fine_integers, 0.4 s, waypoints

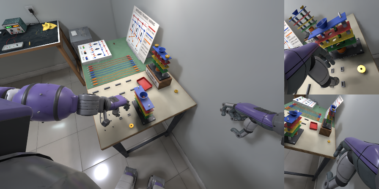R 327 -247 203, -7 16 -98, 91 42 0, 30, tips 16 16 107, 16 78 108, 6 44 74, -10 40 66. L 316 192 82, 2 1 -100, -89 45 -1, 36, tips 15 -21 124, 23 -72 125, 6 -73 125, -10 -40 66. Base. Camera 94 20 605, 56 16 -82, 27 -96 0
32716,-24738,20263,-16066,-25254,-1455,2981,1583,1599,10734,1586,7799,10773,605,4363,7423,-1012,4049,6611,31650,19226,8164,-16404,26582,7,3627,1514,-2110,12444,2343,-7223,12500,639,-7251,12503,-1002,-4029,6624,0,0,0

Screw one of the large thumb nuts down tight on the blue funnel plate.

32720,-24750,20227,-16061,-25248,-1456,3018,1523,1578,10687,1570,7809,10775,606,4371,7423,-1012,4049,6621,27929,13510,3299,-17777,25928,18,3624,1532,-2110,12390,2342,-7247,12504,638,-7267,12498,-1000,-4030,6636,-6,3,1
